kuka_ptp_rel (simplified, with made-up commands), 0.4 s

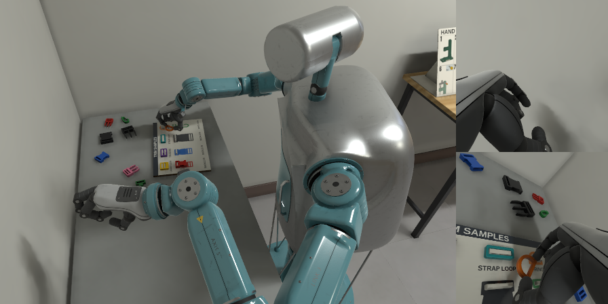R joints 32 52 -23 114 26 -85 59, 528 -371 33, 0 1 -100, 89 -45 0, 19, tips 17 23 107, 17 69 108, 6 45 63. L joints 81 65 -52 133 32 -75 63, 569 261 303, 57 0 -82, -82 0 -57, 23, tips 17 -20 106, 17 -73 107, 7 -43 74. Torso joints 209. Base. Camera 328 660 852, -2 -74 -67, -100 0 2

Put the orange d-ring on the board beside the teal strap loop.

R: PTP_REL {A1 9.49, A2 -9.35, A3 -5.61, A4 -9.01, A5 -10.32, A6 -15.33, A7 16.01}
R: GRIP(3.8)
L: PTP_REL {A1 -0.13, A2 -0.02, A3 -0.08, A4 -0.04, A5 -0.14, A6 0.08, A7 0.04}
L: GRIP(23.4)
